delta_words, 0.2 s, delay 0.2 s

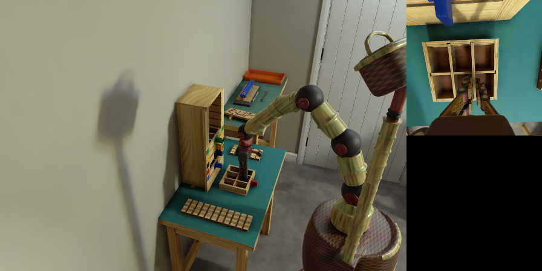R 187 1229 1411, 0 100 -1, 38 0 92, 5. Base. Camera 1268, -2 56 82, 100 3 0

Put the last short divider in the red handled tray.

R right 1 down 11 tipaway 0 close 5 B500500500
